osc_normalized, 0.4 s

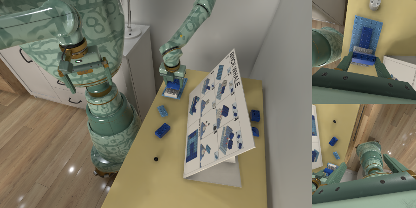R 283 35 273, 0 0 -100, 0 -100 0, 110. L 143 366 61, -17 12 -98, 59 81 0, 63. Base. Camera 766 149 646, -66 13 -74, 26 96 -7

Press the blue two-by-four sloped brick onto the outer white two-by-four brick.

[0.000, 0.000, 0.000, 0.000, 0.000, 0.000, -1.00, 0.073, -0.093, -0.049, -0.002, 0.003, 0.018, 0.04, 0.000, 0.000, 0.000]
